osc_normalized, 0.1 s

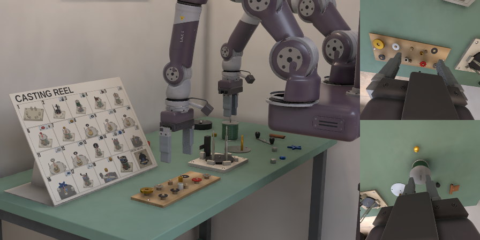R 499 -291 950, -1 1 -100, 0 -100 -1, 30. L 361 251 939, 0 0 -100, 0 -100 0, 94. Base. Camera -470 1462 1348, 55 -81 -21, -83 -56 1

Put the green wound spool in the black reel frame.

[-0.004, 0.000, -0.036, 0.000, 0.000, 0.000, 0.35, 0.000, 0.000, 0.000, 0.000, 0.000, 0.000, -1.00, 0.000, 0.000, 0.000]
